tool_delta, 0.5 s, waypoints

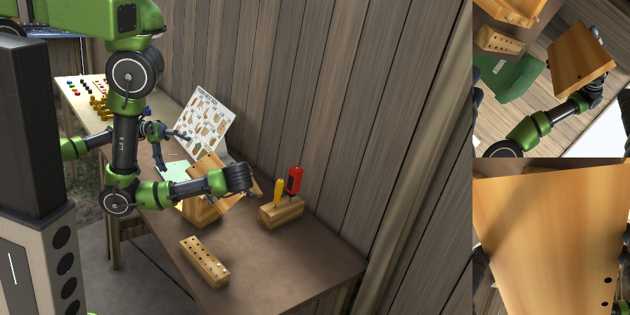R 33 706 1069, -34 76 55, -63 24 -74, 119, tips 0 -67 146, 12 69 147, -12 69 147. L -153 673 1213, 68 33 -65, 56 -81 18, 126, tips 0 75 145, 12 -73 147, -12 -74 147. Base. Camera 1781, 5 48 88, 99 -11 0

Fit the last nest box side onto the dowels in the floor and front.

R381467546504443452485t500536503i500468504m500470504 L486511472444484478500t500500500i500500500m500501500 B500500500
